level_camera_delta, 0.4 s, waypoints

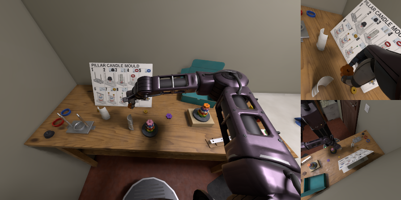R -106 404 353, -15 98 -9, -53 0 85, 15, tips 13 20 104, 13 56 105, 6 38 53, -9 36 47, -18 35 43. Base. Camera 572, 0 72 69, 100 0 0

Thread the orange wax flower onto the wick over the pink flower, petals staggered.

R499499499500500500486t501514497i502488497r500500500l500500500 B433479425
